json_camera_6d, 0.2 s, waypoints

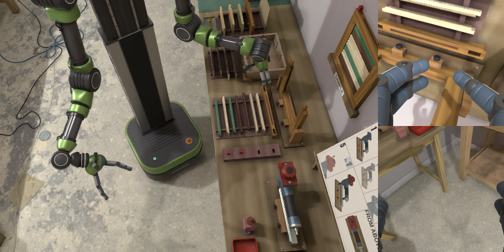R -298 232 1283, 71 67 21, -60 74 -30, 126, tips 0 -75 146, 12 74 147, -12 74 147. L 369 -221 1508, 33 66 67, -10 -69 72, 29, tips 0 23 146, 12 -22 147, -12 -22 147. Base. Camera 1395, -7 -49 -87
{"right": {"position": [-0.298, 0.232, 1.283], "rotation": [0.362, -0.087, -0.928, -0.601, 0.739, -0.304], "gripper": 0.126, "thumb": [0.000, -0.075, 0.146], "index": [0.012, 0.074, 0.147], "middle": [-0.012, 0.074, 0.147]}, "left": {"position": [0.369, -0.221, 1.508], "rotation": [-0.940, 0.302, 0.157, -0.100, -0.685, 0.721], "gripper": 0.029, "thumb": [0.000, 0.023, 0.146], "index": [0.012, -0.022, 0.147], "middle": [-0.012, -0.022, 0.147]}, "base": [0.000, 0.000, 0.000]}

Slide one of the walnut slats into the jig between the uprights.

{"right": {"position": [-0.298, 0.232, 1.283], "rotation": [0.362, -0.088, -0.928, -0.601, 0.739, -0.305], "gripper": 0.126, "thumb": [0.000, -0.075, 0.146], "index": [0.012, 0.074, 0.147], "middle": [-0.012, 0.074, 0.147]}, "left": {"position": [0.352, -0.191, 1.523], "rotation": [-0.844, 0.535, -0.045, -0.406, -0.581, 0.705], "gripper": 0.029, "thumb": [0.000, 0.024, 0.146], "index": [0.012, -0.022, 0.146], "middle": [-0.012, -0.023, 0.147]}, "base": [0.000, 0.000, 0.000]}
